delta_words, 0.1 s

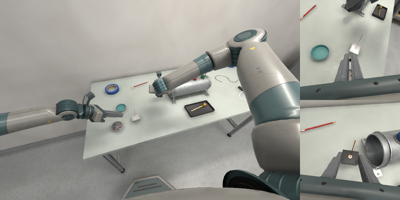R 67 540 564, 5 76 65, 100 0 -7, 49. L -178 533 363, 63 68 37, 70 -30 -65, 7. Camera 1443, 0 74 67, 100 0 0

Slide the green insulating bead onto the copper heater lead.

R left 30 up 23 near 37 ccw 16 close 8 L right 34 up 43 away 40 tipnear 23 ccw 11 tipright 5 close 1
